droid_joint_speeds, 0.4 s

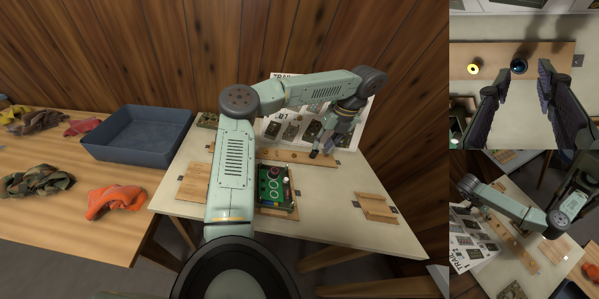R joints -11 108 89 82 72 94 -70, 710 -303 82, 0 0 -100, -3 -100 0, 34. Torso joints 619. Base. Camera 236 12 490, 69 10 -71, 15 -99 0

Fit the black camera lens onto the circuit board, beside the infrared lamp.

[-0.05, -0.02, 0.01, 0.05, 0.02, -0.03, 0.01, 0.71, 0.000, 0.000, 0.000, 0.000]
